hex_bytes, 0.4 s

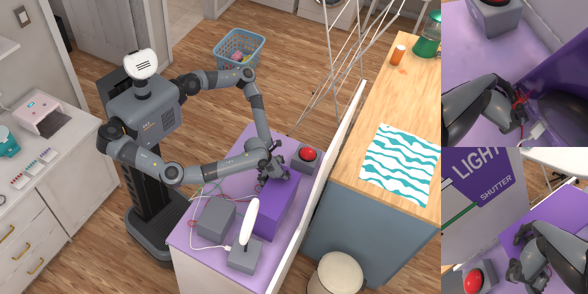R 291 1338 967, 56 60 58, 23 55 -80, 15, tips 17 25 108, 26 69 109, 6 44 75, -13 40 67. L 222 1542 985, -6 61 -79, -61 -65 -45, 0, tips 31 -33 107, 25 -54 110, 6 -45 64, -14 -42 56. Base. Camera 2421, 0 78 63, 100 -1 0

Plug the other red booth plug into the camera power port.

8297E67EB7F57F27FAD608008008008008008008008008008008008007D880E7FA800800800FFF7BC8658498077B58428008078337FF80D82D8038007FD
